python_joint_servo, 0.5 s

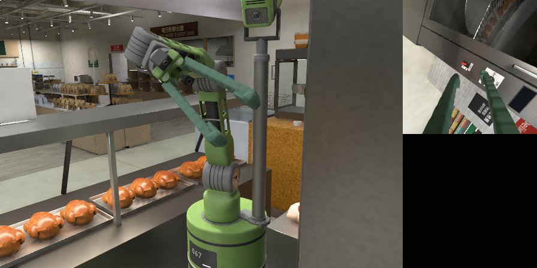R joints -17 9 74 61 72 -20, 560 428 1644, 10 90 -42, -56 40 73, 70. Torso joints 104. Camera 1013 771 1746, -71 -66 -23, -68 73 -2
arm.servo_j([-0.297, 0.156, 1.294, 1.063, 1.265, -0.351])
arm.gripper.move(0.070)
torso.move(0.104)

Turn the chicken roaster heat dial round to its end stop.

arm.servo_j([-0.398, 0.274, 1.284, 1.442, 1.150, -0.682])
